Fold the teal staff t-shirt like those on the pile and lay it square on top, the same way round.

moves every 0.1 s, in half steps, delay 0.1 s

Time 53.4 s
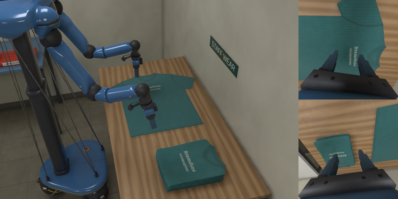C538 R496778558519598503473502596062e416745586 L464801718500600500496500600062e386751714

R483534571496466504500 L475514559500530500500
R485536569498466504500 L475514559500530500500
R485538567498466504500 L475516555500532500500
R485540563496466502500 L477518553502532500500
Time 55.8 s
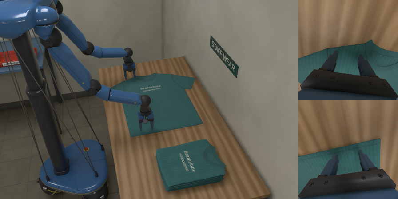C538 R484839611500600500402500479062e409752609 L447840761500600500597500526062e379753730

R500508500 L500506500
hold
hold
hold
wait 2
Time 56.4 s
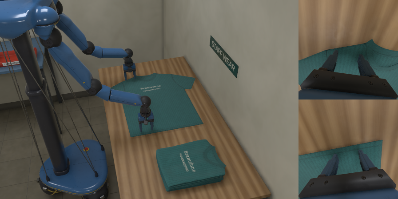C538 R484841611500600500403500477062e410751609 L447841761500600500597500523062e380752731

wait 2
R498502500 L500502500
R498508500 L500510500
R500510500 L500516500
R502506500 L500516500
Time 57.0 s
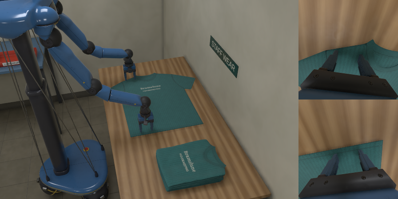C538 R484842611500600500403500477062e411751609 L447843761500600500597501523062e381752731

R500504500 L500512500
L500508500
L498506500
R500502500 L498506500
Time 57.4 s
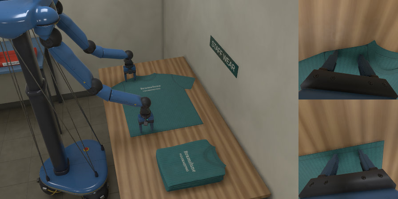C538 R484843611500600500403500477062e411751609 L447845761500600500597500523062e382751731

R500504502 L498506500500500500500
hold
R502502500
R502504500
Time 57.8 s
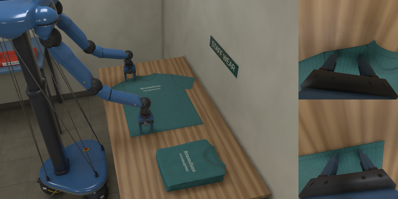C538 R484844611500600500403500477062e412751609 L447845761500600500597500523062e382751732

hold
hold
hold
R500504500
R500506500
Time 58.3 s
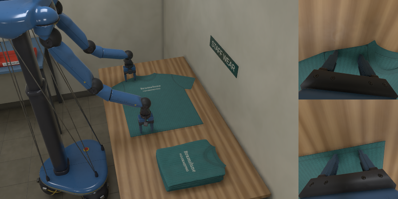C538 R484844611500600500403500477062e412750609 L447845761500600500597500523062e382751732

R500506500
hold
R500504502
hold
hold
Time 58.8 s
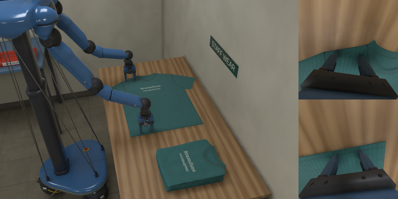C538 R484845611500600500403500477062e413750609 L447845761500600500597500523062e382751732

hold
R500506500
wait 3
R498506500500500500490 L498506498500500500490
R498504500500500500490 L498506498500500500490
R498506500500500500490 L498506500500500502490
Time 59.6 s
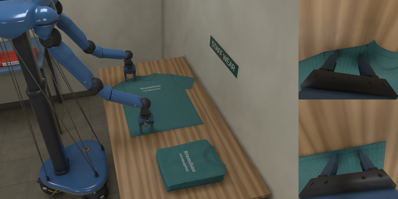C538 R484845611500600500403500477062e413750609 L447845761501600500597499523061e381751731

L498508500500500502490
R498506502500500502490 L498506500500500500490
R500506502500500502490 L498506498500500500490
R498506500500500500490 L498508498500500502490
